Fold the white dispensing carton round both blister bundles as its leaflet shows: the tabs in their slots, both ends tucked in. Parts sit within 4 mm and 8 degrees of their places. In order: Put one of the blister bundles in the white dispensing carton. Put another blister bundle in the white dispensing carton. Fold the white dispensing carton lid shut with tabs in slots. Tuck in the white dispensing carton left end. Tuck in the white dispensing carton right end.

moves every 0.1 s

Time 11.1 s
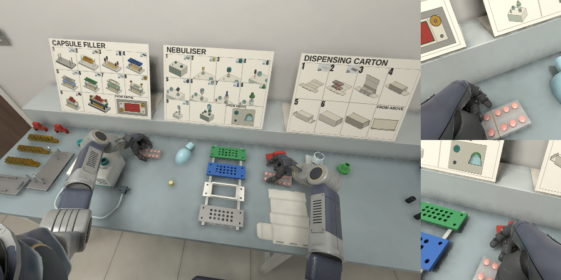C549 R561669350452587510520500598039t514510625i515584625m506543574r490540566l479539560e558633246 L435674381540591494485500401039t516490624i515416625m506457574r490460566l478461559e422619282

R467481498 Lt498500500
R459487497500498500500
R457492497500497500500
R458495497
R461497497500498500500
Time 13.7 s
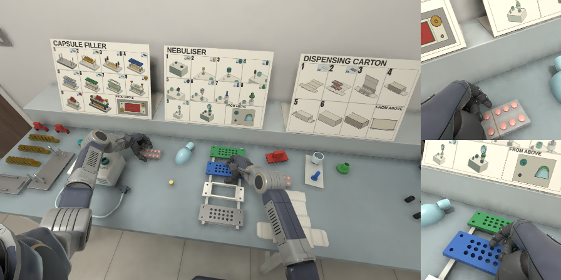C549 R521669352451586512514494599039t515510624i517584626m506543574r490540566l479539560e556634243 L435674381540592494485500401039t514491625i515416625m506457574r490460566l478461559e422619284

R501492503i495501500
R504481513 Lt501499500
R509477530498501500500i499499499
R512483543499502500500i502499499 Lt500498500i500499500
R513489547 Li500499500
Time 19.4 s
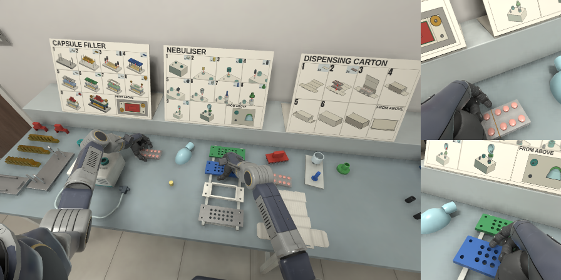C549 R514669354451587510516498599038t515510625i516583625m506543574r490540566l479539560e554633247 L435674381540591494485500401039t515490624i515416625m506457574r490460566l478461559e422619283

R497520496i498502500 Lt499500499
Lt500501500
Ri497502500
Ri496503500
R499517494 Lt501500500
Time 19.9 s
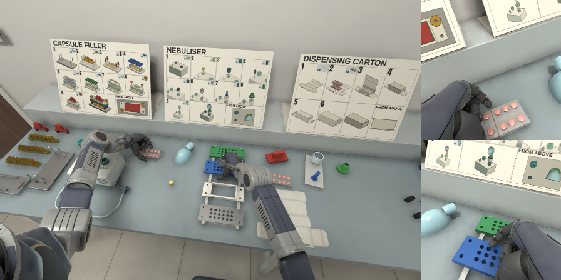C549 R513670355451586513517494598038t515510625i517582625m506543574r490540566l479539560e554634247 L435674381540591494485500401039t515490624i515416625m506457574r490460566l478461559e422619284

R499511495i495503501
R499503496
R502491502
R507481511496500500500
R515477527 Lt499499500
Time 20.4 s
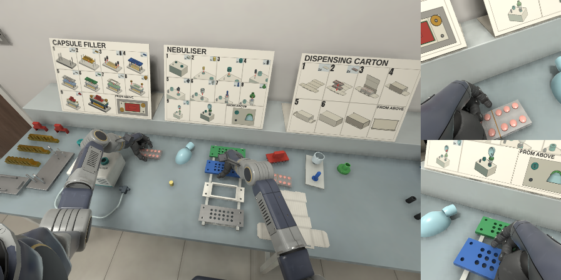C549 R514665356452587509516499599040t515510625i512586626m506543574r490540566l479539560e554633250 L435674381540591494485500401040t516491624i515416625m506457574r490460566l478461559e422619283

R522483539499501500500i502499500
R524490543
R522494541i502499500
R518496534 Lt499500500
R515497527
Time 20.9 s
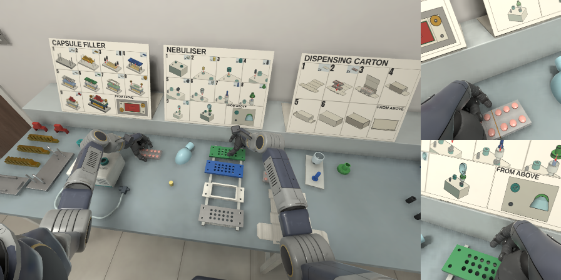C549 R525660377452587508517501599039t515510625i515584626m506543574r490540566l479539560e555624270 L435674380540592494485500401039t515490624i515416625m506457574r490460566l478461559e422619282

R512497519501501500500
R508498512
R504499505
Ri500503499
R502499502i500504499
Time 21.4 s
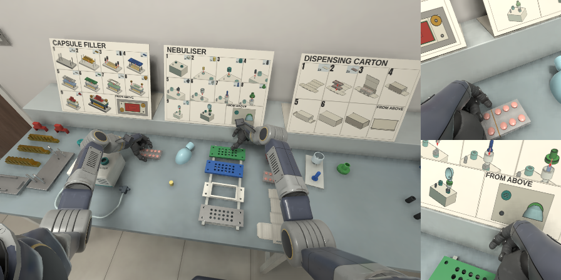C549 R529660384452587509517500599036t515510625i515579626m506543574r490540566l479539560e556621276 L435674381540591494485500401039t515490624i515416625m506457574r490460566l478461559e422619283

Ri500505499
R503499501i500508499
R505497497i499509499
R509495491i499510499
R514493483499501500500i499508499
R519493476499502500500i500502500
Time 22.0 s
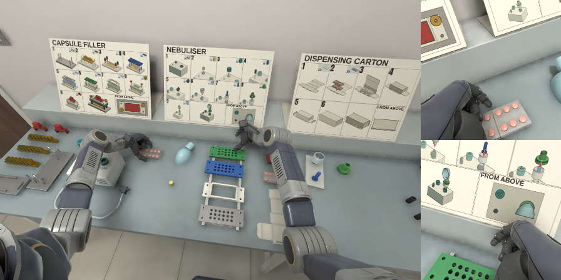C549 R531658381452587509518499598040t515510625i515587625m506543574r490540566l479539560e557624271 L435674380540591494485500401040t515491624i515416625m506457574r490460566l478461559e422619282

R525493469500502500500i500497501
R532495465500502500500i500496501
R535497465500502500500
R536498466500502501500i500498500 Lt499499500
R537501467499502501500
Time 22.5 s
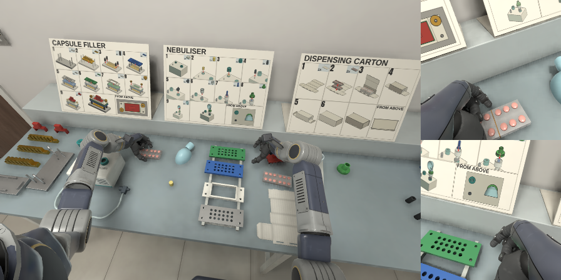C549 R549656362453587512523499597039t515510625i515585625m506543574r490540566l479539560e559631255 L435674380540591494485500401039t515490624i515416625m506457574r490460566l478461559e422619282

R538503469499502500500 Lt499499501
R537504473
R534505476500501500500
R530506481
R524506485500501500500
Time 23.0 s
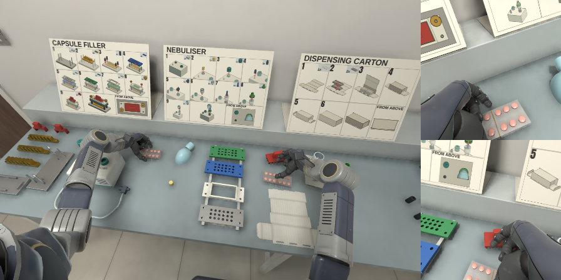C549 R568658348453587513526499597039t515510625i515584625m506543574r490540566l479539560e559633245 L435674381540591494485500401039t515490625i515416625m506457574r490460566l478461559e422619283

R518505490
R512504494500501500500 Lt500500499
R507502497
hold
hold
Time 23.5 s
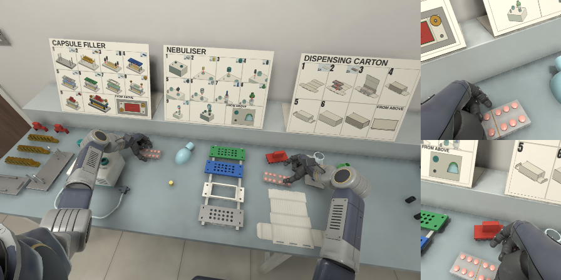C549 R574660345453587514527499596039t515510625i515584625m506543574r490540566l479539560e559634244 L435674381540592494485499401039t515490624i515416625m506457574r490460566l478461559e422619283

hold
R496513501
R493525502499500500500
R493527502
R494524502
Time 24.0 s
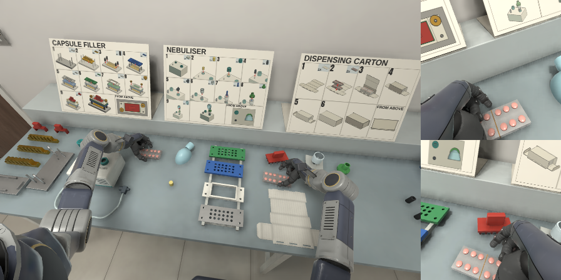C549 R572669346453588512527501596039t515510625i515584625m506543574r490540566l479539560e559634243 L435674380540592494485500401039t515490624i515416625m506457574r490460566l478461559e422619282

R495518501
R497512500
R499506500
hold
R500501499
Rt500500499
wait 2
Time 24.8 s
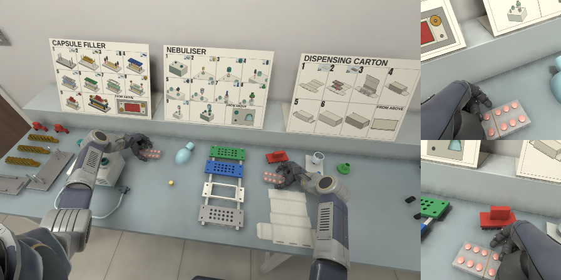C549 R570674347453587513527501596039t515510624i515584625m506543574r490540566l479539560e559634243 L435674381540591494485500401039t515490624i515416625m506457574r490460566l478461559e422619283

Le504502501
hold
Rt500508500i500492500 Lt500492500i500508500e508503502
Rt500504500i500497500 Lt500497500i500503500
Rt500510500i501490500m500500498r500500498l500501498 Lt500490500i500510500m500500498r500500498l501499499
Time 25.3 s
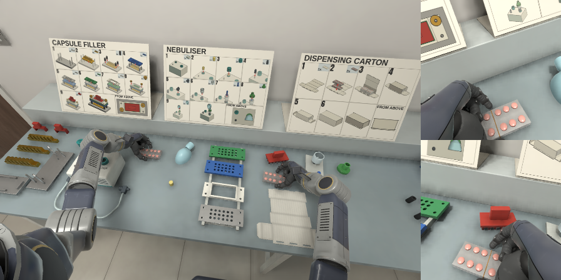C549 R570674347453588513527500596033t516514624i515580625m506543574r490540566l479539560e559634243 L435674381540591494485500401033t515487624i515421625m506457574r490460566l478461559e424620283

Rt500515498i501484498m500500497r500500497l501500497 Lt500484498i501515498m500500497r500500497l501500497
Rt500517498i501482498m500500497 Lt501482497i502517497m500500497
Rt500517497i501484497m500500497r500500497l501501497 Lt501482497i502516497m500500497r500500497l501500497
Ri502484497m500500497r500500497l501500497 Li502516497m500500497r500500497
Rt501517497i502483497m500500497 Li501516497m500500497l501499498
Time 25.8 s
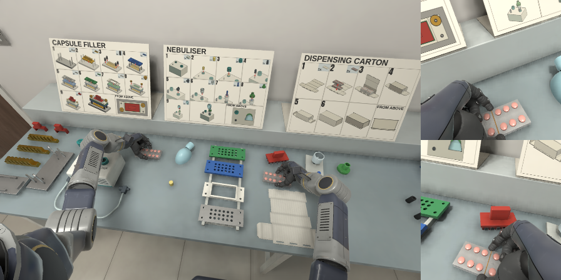C549 R570674347453587513527500596025t515519624i515575625m506544570r490540562l479540556e559634243 L435674381540591494485500401025t516481624i516426625m506457570r490460562l479461555e424620283

Rm500500497r500500497l500500498 Lm500500497r500500497l500500498
Rm500500497l500500498 Lm500500497l500500498
R500499499 L500498500
R499496498m500500497r500501497l500501498 L500495500m500500497r500499497l500499498
R498491496500499500500 L501488499
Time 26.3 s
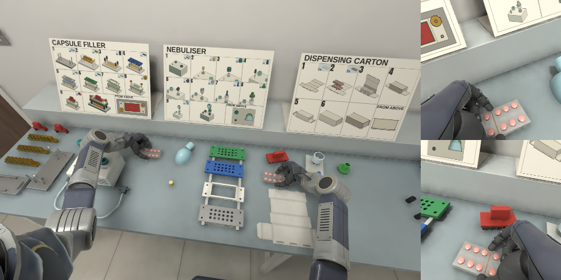C549 R570674346453588513527501596025t515519624i516575625m506544566r490540559l479540553e559634242 L435673381540591494485500401025t516481624i515426625m506456566r490460559l479460553e424619283

R497484490500498500500 L501480498
R494480481501498500500m500501498r499501499l500501499 L503472495m500499498r499499499l500499499
R490480472501498500500 L508465491
R487482463500497500500 L516464484
R485485457500497501500r500502499 L525470475r500498499
